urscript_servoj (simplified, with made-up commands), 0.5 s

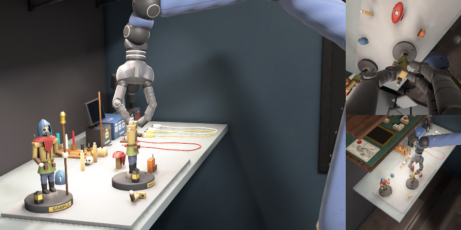R joints 120 27 -116 93 -66 37 -63, 804 -66 200, -11 25 -96, -75 -66 -8, 13, tips 0 -15 176, 15 25 178, -15 17 177. Torso joints 579. Base. Camera -194 1239 548, 54 -82 -20, -84 -55 -2
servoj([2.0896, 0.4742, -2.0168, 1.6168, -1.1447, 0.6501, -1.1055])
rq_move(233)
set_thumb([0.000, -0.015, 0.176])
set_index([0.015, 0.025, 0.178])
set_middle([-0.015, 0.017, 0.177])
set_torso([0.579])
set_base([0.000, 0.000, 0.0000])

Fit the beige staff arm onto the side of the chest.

servoj([2.0854, 0.4744, -2.0177, 1.6170, -1.1422, 0.6460, -1.1055])
rq_move(255)
set_thumb([0.000, -0.016, 0.176])
set_middle([-0.015, 0.012, 0.175])
set_base([0.000, 0.000, 0.0001])
